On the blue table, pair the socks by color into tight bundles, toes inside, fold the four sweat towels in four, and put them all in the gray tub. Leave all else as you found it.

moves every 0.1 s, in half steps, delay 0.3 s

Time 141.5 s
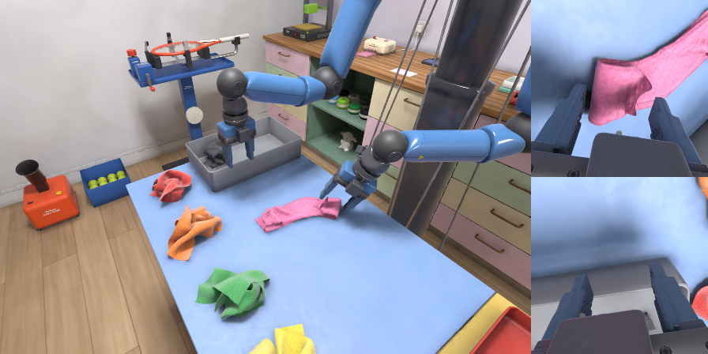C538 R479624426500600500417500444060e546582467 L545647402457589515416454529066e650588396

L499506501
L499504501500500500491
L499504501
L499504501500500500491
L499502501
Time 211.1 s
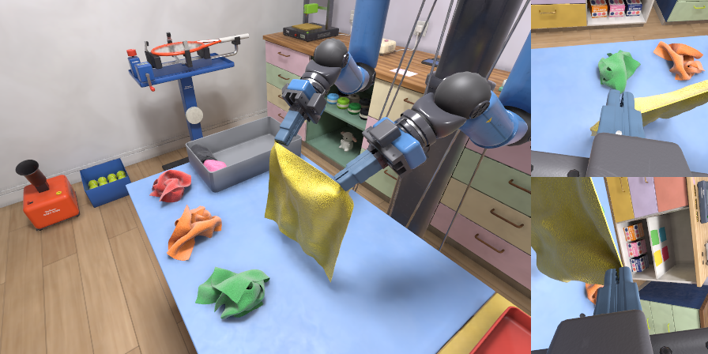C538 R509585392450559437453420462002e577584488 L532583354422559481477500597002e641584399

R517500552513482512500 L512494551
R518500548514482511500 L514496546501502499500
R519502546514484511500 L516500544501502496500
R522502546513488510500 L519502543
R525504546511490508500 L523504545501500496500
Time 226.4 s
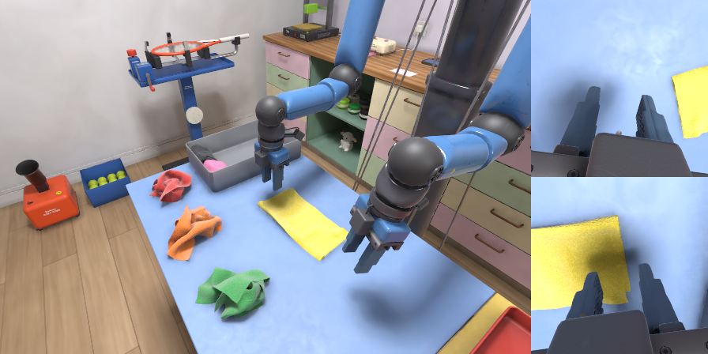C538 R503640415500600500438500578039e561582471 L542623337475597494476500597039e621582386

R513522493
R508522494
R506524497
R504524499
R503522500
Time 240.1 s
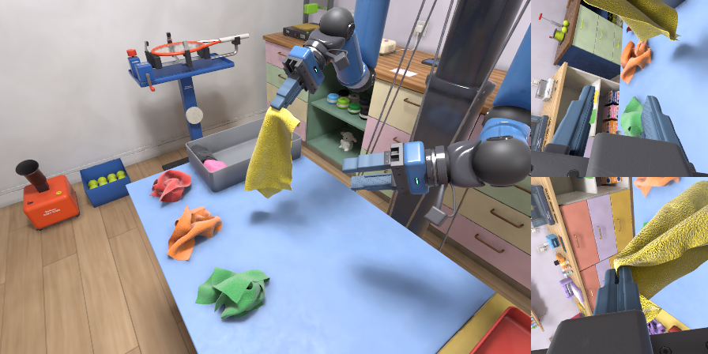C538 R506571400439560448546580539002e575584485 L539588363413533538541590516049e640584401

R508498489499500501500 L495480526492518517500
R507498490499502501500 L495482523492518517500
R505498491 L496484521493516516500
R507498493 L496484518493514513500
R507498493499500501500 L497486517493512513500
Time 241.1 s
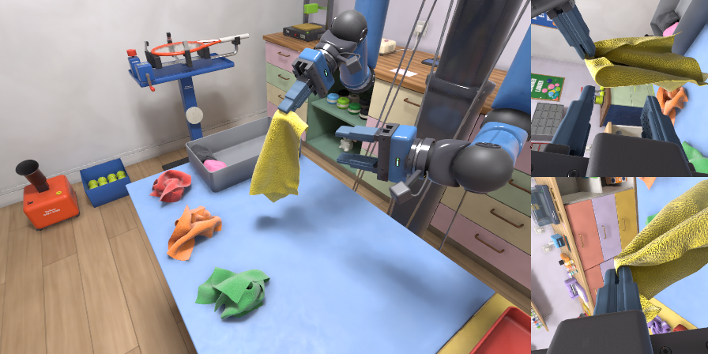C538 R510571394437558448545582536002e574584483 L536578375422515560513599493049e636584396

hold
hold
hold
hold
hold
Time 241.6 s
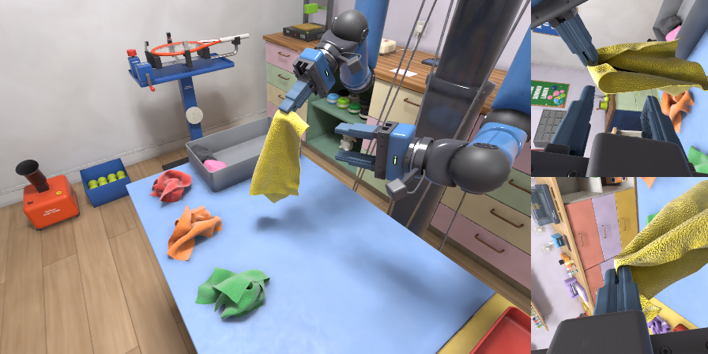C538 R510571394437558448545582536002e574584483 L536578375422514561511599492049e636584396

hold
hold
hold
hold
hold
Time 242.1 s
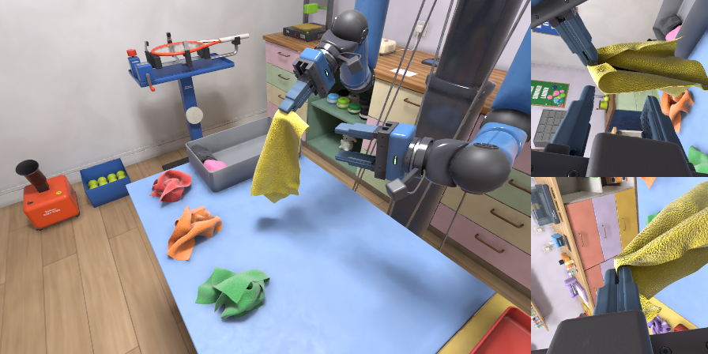C538 R510571394437558448545582536002e574584483 L536578375422514561511599492049e636584396

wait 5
R500498500499502501500 L499506499504500496500
R500496500 L499512496510498490500
R501496499 L500518494514498486500
R501494499497500500500 L500520494517498486500
R500494500497500503500 L498522493518498484500
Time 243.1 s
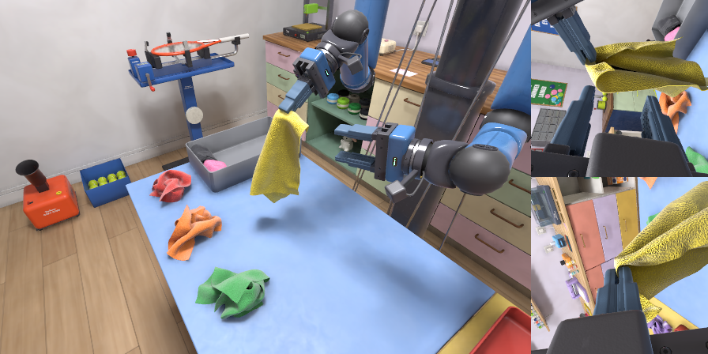C538 R510570394436557449544582536002e574584483 L536580375422515561516599497049e636584396

R499494501 L498522493519498483497
R500494500499500501500 L498524493519498483500
R500494500497500503500 L498526490519496480500
R500494500 L498528490521496478500
R501494501497500503500 L497528492522498480500
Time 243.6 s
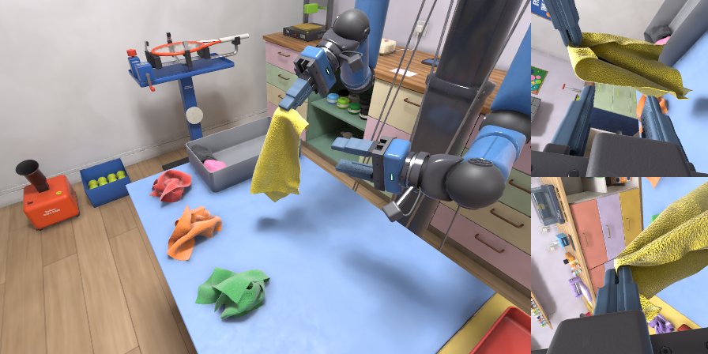C538 R510569394435555448543583535002e574584483 L535586373423515563530594514046e634584395

R500492500 L497526492522498480500
R500492500497502503500 L498526493522496480500
R500494500 L497526494522496480500
R501494499499500501500 L497526494519498480500
R500492500497500503500 L496524496519498480500
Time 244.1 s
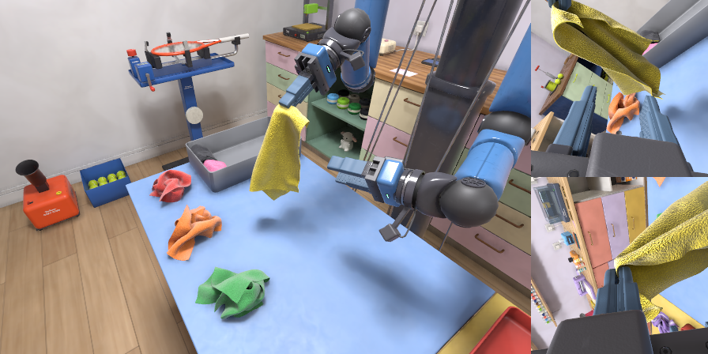C538 R510567394433552447541585532002e575584484 L535594370425517564549580536046e633584392

R500494500 L494524497519496480497
R501494501499500501500 L494524500519496480500
R501494501499500501500 L494524500518498478500
R500494500497500503500 L493526502519498477500
R500494500 L492526503519496477500
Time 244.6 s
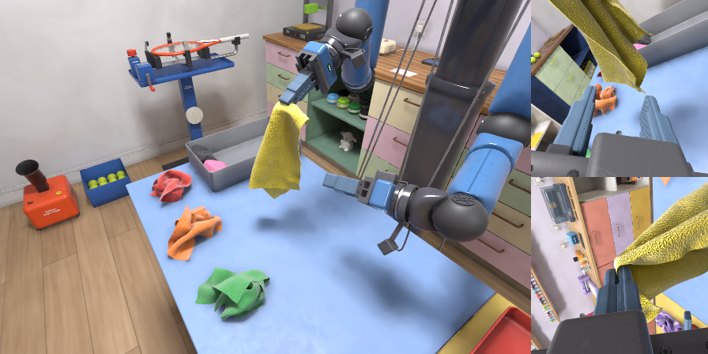C538 R510565394433550446540586531002e575584484 L533601370427519565561560551043e630584390

R500492500497500503500 L492526506519496477500
R500492500 L492526506521496476500
R500494500499500501500 L490524504519496477500
R500494500497500503500 L490524504518498478497
R500494500 L492524506518498478497
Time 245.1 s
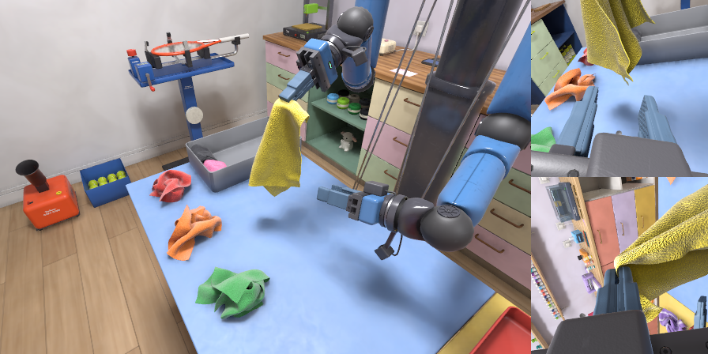C538 R510564394432548445538588530002e575584485 L531608371429522567570536562043e628583388

R501496501499500501500 L492522506517496480500
R501496501 L492518506515496481500
R500496500499500501500 L493516504515498484500
R500494500 L496514504512498487500
R500496500499500501500 L496512504508498489500
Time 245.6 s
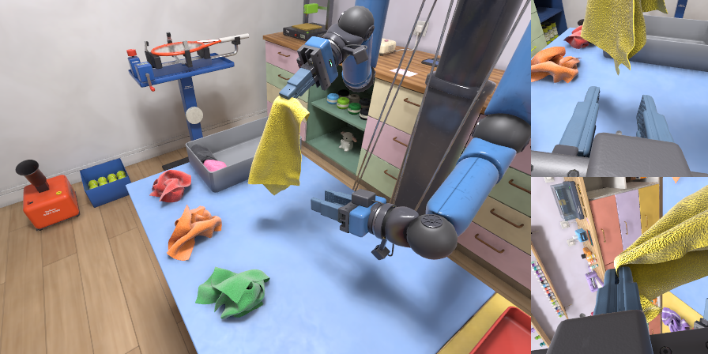C538 R510563394431546444537589528002e575584485 L528615372432524569572509568040e625583386

hold
L500502500501500499500
L500500500
hold
hold
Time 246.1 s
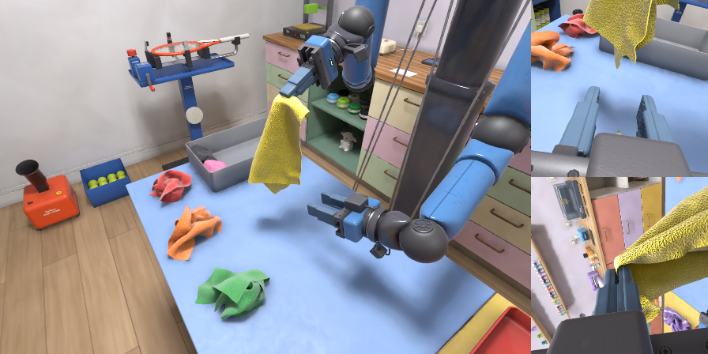C538 R510562394431545444536589528002e575584485 L527617373433525570572500569040e624583385

L501496504501492501497
L503494508501484504500
L505492515503480506500
L506490517504476507500
L506490517504472507500
L505488518504470507496
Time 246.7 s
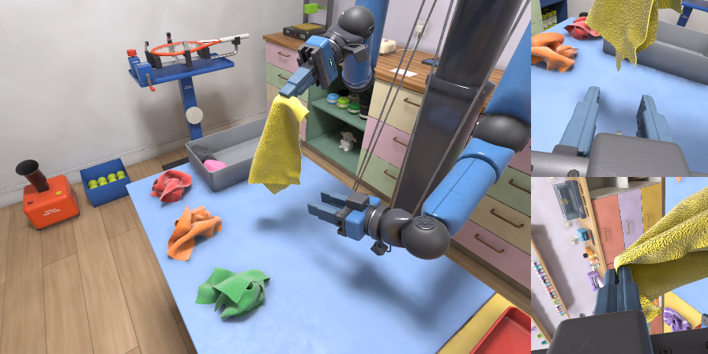C538 R510562394431545444536589528002e575584485 L528616374426522563565501576037e629584390

L505488518504470510500
L505490518504472510500
L503490520504472507500
L500490520503474506497
L497492517503480506500
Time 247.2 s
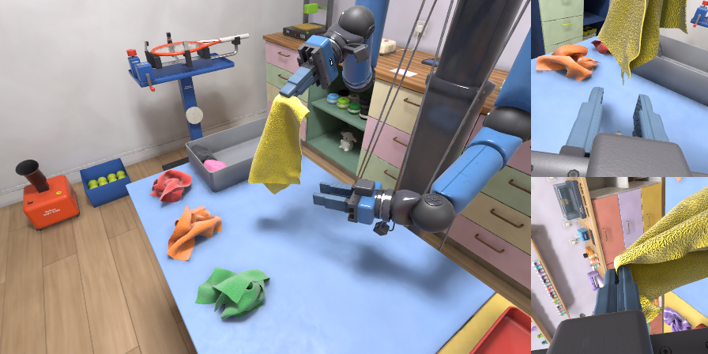C538 R510562394431545444536589528002e575584485 L529613379411514543544501590033e644584402

L495494514503484506500
L488496513501486504500
L479496513501490504500
L470496510500492503500
L462498508501492501497
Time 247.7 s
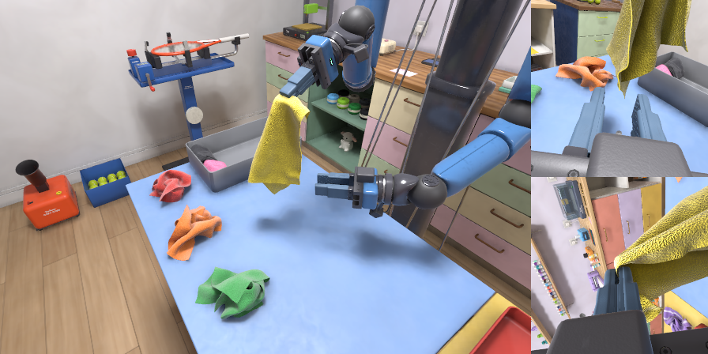C538 R510562394431545444536589528002e575584485 L528611384403508523523500597030e653582404

L458498506501494501500
L459498505500494503500
L466498503499494501500
L475498503500496500500
L486498503
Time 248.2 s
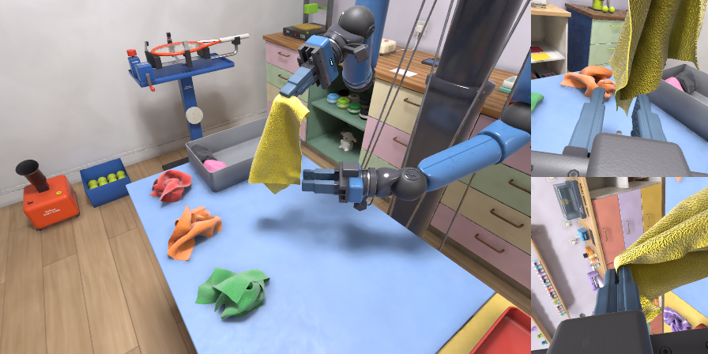C538 R510562394431545444536589528002e575584485 L518611386402506517517500599030e648583400

hold
hold
hold
hold
hold
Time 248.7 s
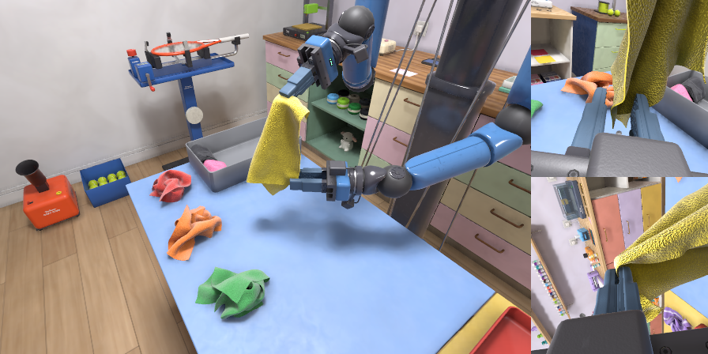C538 R510562394431545444536589528002e575584485 L514610387401505514514500599027e645584398

hold
L500498500
hold
hold
L500500500
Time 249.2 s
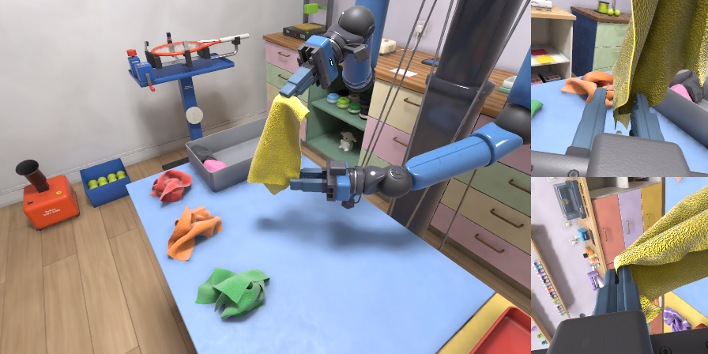C538 R510562394431545444536589528002e575584485 L514610387401505514514500599027e645584399

hold
hold
hold
hold
hold
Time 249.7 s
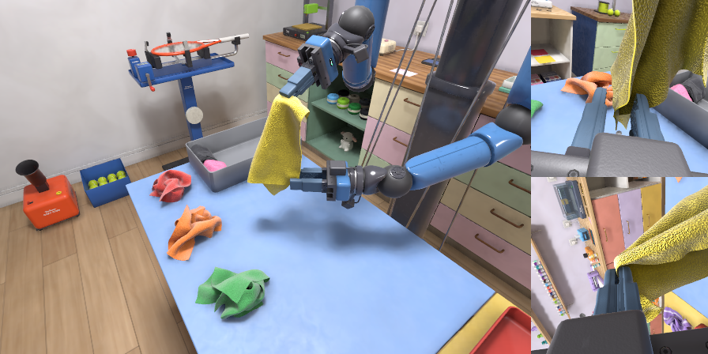C538 R510562394431545444536589528002e575584485 L514610387401505514514500599027e645584399

hold
hold
hold
hold
hold
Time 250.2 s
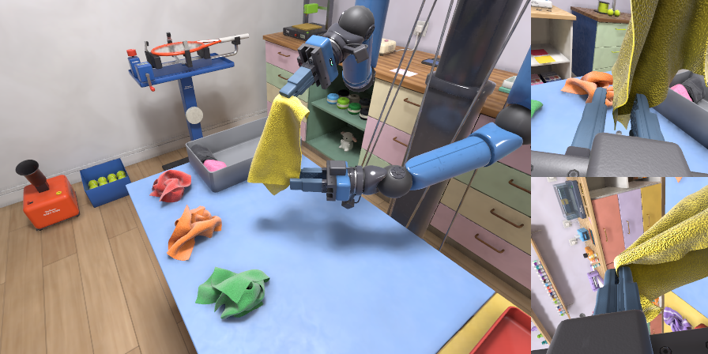C538 R510562394431545444536589528002e575584485 L514610387401505514514500599027e645584399

hold
hold
hold
hold
L500500500500500500473
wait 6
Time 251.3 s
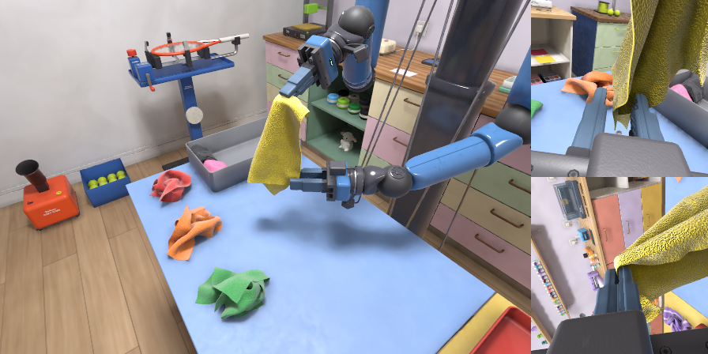C538 R510562394431545444536589528002e575584485 L514610387401505514514500599013e645584398

hold
hold
hold
hold
hold
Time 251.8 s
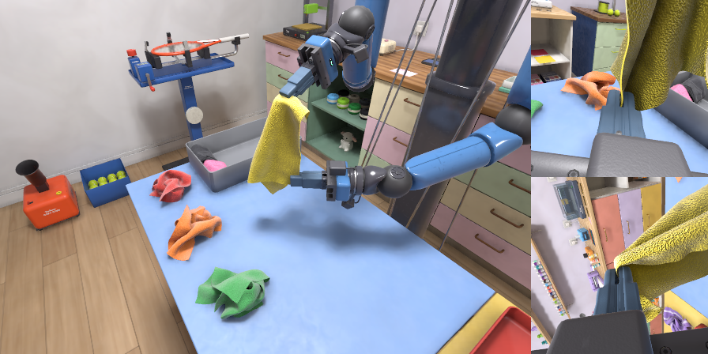C538 R510562394431545444536589528002e575584485 L514610387401505514514500599002e645584399

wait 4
R497502503 L504494496494500497500
R497504506501500499500 L508488491487500493500
R497506506 L510486490483498492500
R497508506503500497500 L511484488481498490500
R496510507 L512482487479498488500
R496508507503500497500 L514482486476498488500
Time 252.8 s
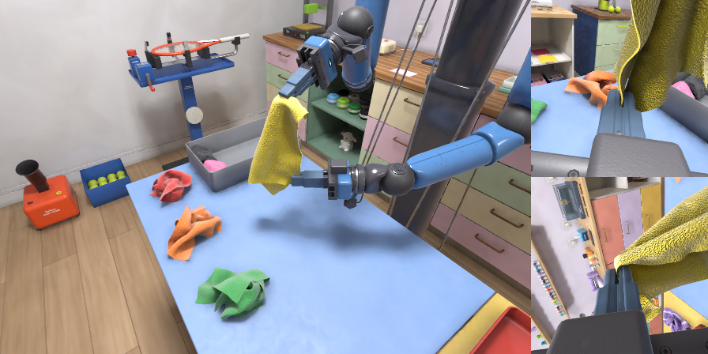C538 R509563395431546444537589528002e576584486 L515609385401510514514506599002e647583399

R495510509504500496500 L514482486476500488500
R493510507504500496500 L515480484474500486500
R493512507503500497500 L515480484473498485500
R495512509503500497500 L515480484473498485500
R496512510504500496500 L515478484471498486500
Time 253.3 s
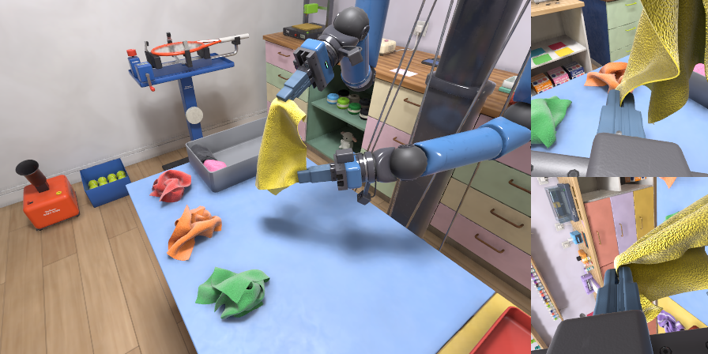C538 R508566397433551446540586532002e576584486 L519603381404525508515527595002e651583401

R495512509504500496500 L514478483470498485500
R496512507503500497500 L512478484471498484500
R496512507503500497500 L512476484473498485500
R496512507504500496500 L511476486473498485500
R496514507 L510476487473498485500
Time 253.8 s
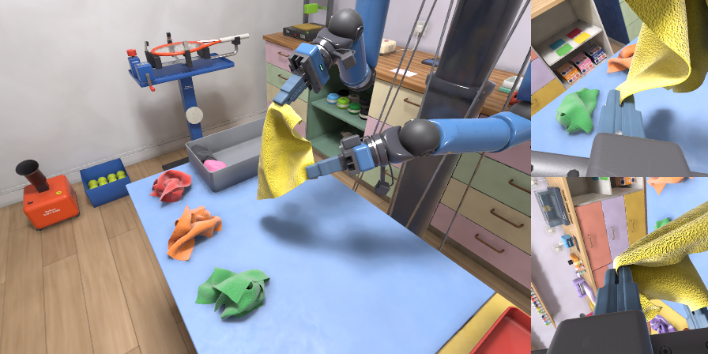C538 R507569399434554447542584534002e576584487 L523598377408539499519547586002e653582401

R496514507503500497500 L507476487473500485500
R496516507503500497500 L507474487470500485500
R494518506504500496500 L507474487469498484500
R497520506503500494500 L507472487469498484500
R497522506501500496500 L507470487467498482500
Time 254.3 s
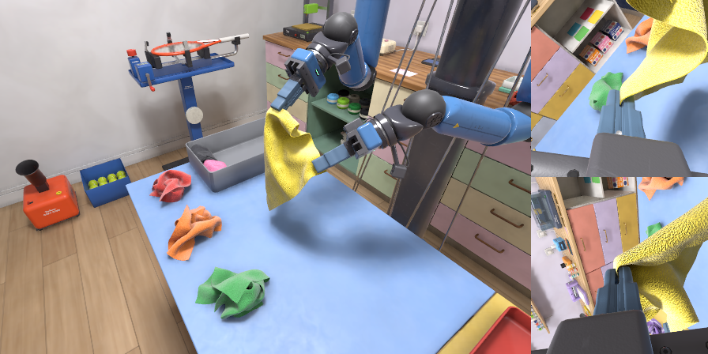C538 R505573401436558449545582537002e577584488 L525591373414550486526565572002e650583399

R496522507503500497500 L505470489469498481500
R497520506503500497500 L504470490470498482500
R497520503503500497500 L504470490471498484500
R497518503503500497500 L504472490473498485500
R497514506503500497500 L503474491476500488500
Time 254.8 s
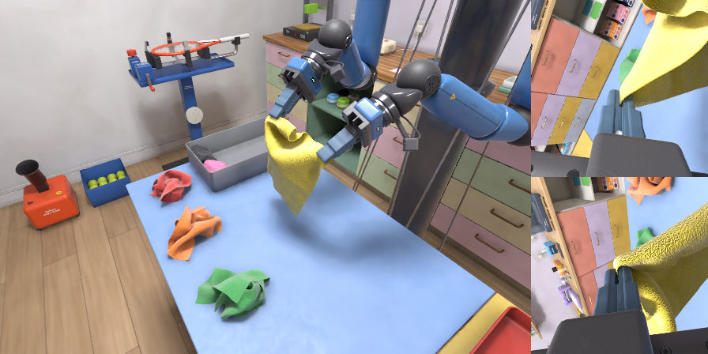C538 R504579403439562451548579539002e578584489 L527582369425557466538579548002e643584397

R499508504 L501478493483500492500
R499504504501500499510 L500482494489500495500
R500502503501500499507 L500486497493500496500
R500502500500500500516 L500488497497500500500
R500500500 L499490496497500503500
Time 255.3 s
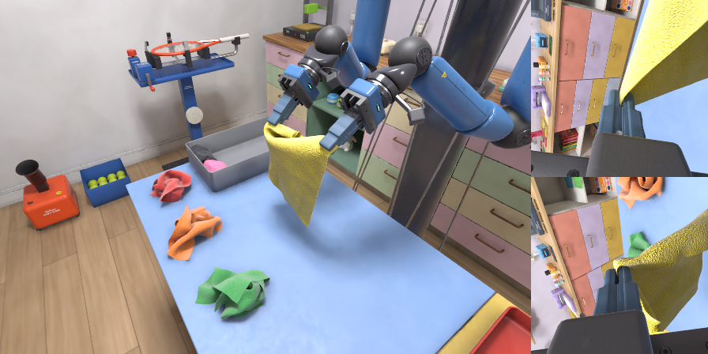C538 R504583403440564452549577541002e578584489 L528576367431557455546582533002e637584396

R500500503500500500519 L499490496
L499490499499500501500
R503498503499500499524 L497490497500500503500
R504500507497500497500 L496486499499500504500
R506502514496500496500 L497482500496498504500
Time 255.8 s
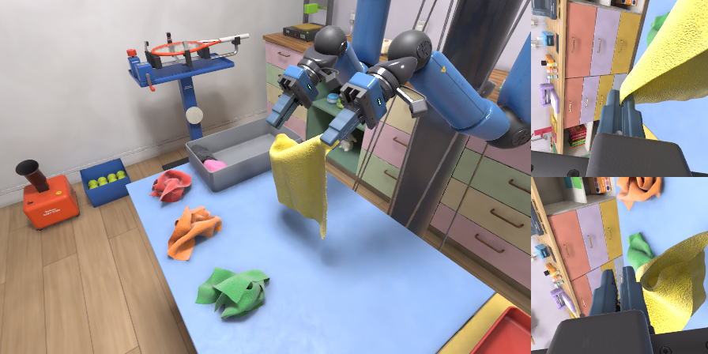C538 R503583404440564452549577541021e579584490 L528573366431555453546583531002e635584396

R509502525490498487503 L497476500496494504500
R515504536484498479506 L497472497494492506500
R518506542480498475500 L496472499494492506500
R518508539478496474500 L496474501496492507500
R512508528478496474500 L499480501497494506500
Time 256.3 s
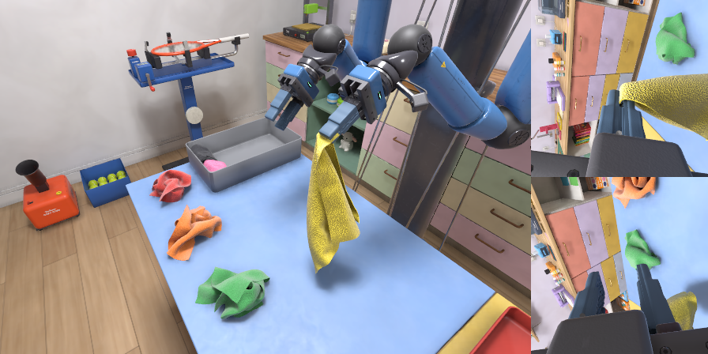C538 R506584410447566446557575535038e583583494 L527568365431551449541586530002e633584396

R506510514480496475500 L499486501497496503500
R504514501481496476500 L497492500497496503500
R503516494481496476500 L497496500499496501500
R504518490480496478500 L499496501499496501500
R505522489478498476500 L499496504
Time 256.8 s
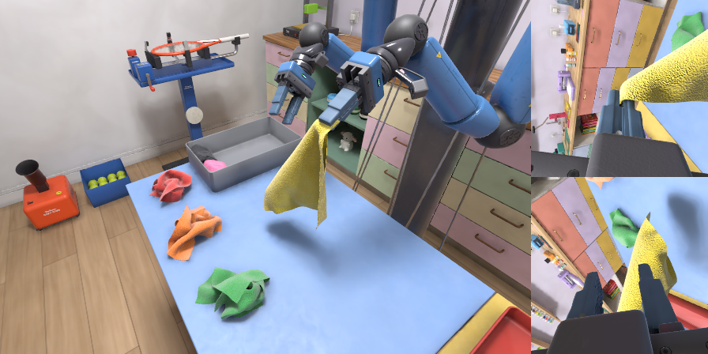C538 R509586416464564433572566524038e590582495 L526563366431547444536588530002e630584396

R507524487480498475500 L499496504499498501500
R507526484480496475500 L499496504499496501500
R507528481480496475500 L496498504
R508530480480496475500 L496498504499498501500
R508530480480496475500 L496496504499498501500
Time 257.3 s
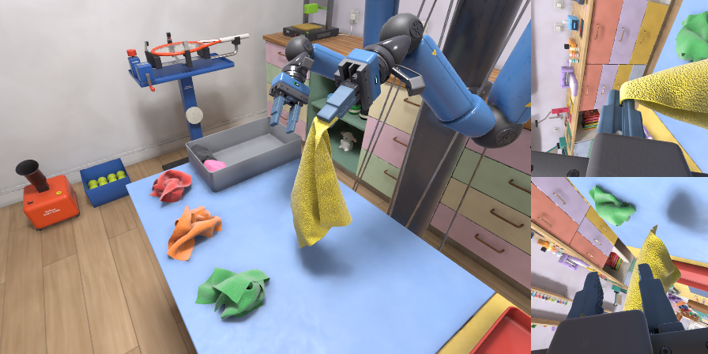C538 R510593412482555419586549515038e590583492 L526562367433545441534589530002e628584396

R509530479480496475500 L497496506
R509532479480498475500 L499498504500498500500
R509532479480498478497 L499498504
R509530479481496479500 L496498504499498501500
R509530479483496478500 L496498504
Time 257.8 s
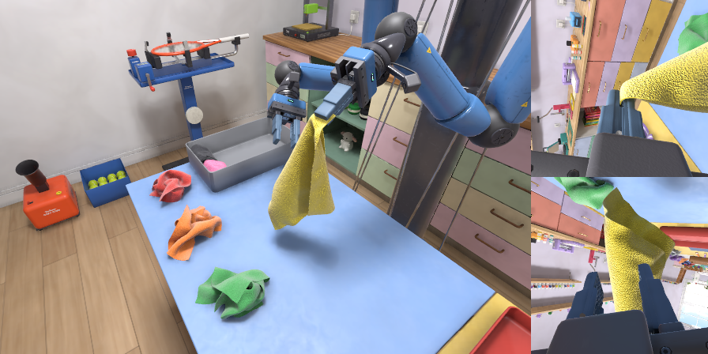C538 R512602406497540409595529510038e588583490 L525561368434545440533589530002e627584397

R509528479484498479500 L499498504
R510526481484498482500 L499498504500498500500
R508524483486498483500 L499498504
R505520486488498486500 L497498503499498501500
R505518489490498487500
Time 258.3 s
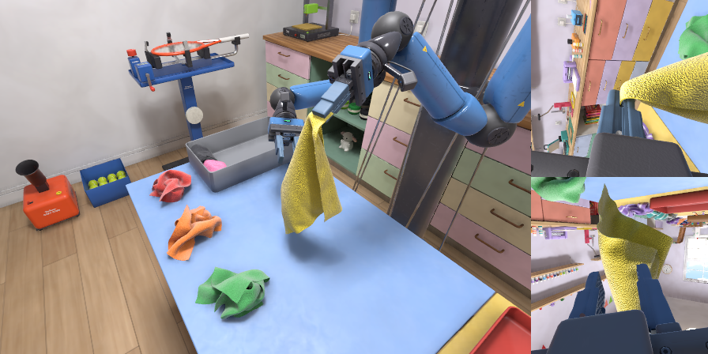C538 R515609401505525403599512509035e584584489 L524561369434544439532590530002e625584397

R505514491491498489500 L499498501
hold
R501502499
R500500500500500500500
hold
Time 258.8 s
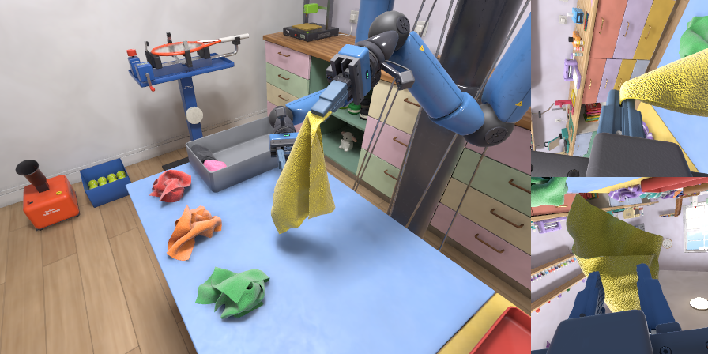C538 R516614398510514402600501510035e580584488 L523561370435544438531590530002e625583397

hold
hold
hold
hold
hold
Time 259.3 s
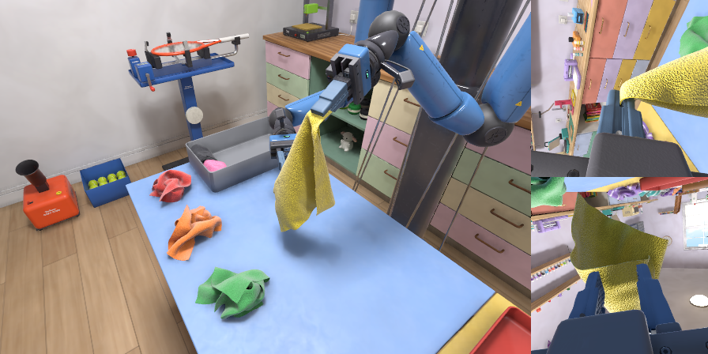C538 R516614397510514401600501510035e580584488 L523561370435544438531590530002e625583397

hold
hold
hold
hold
hold
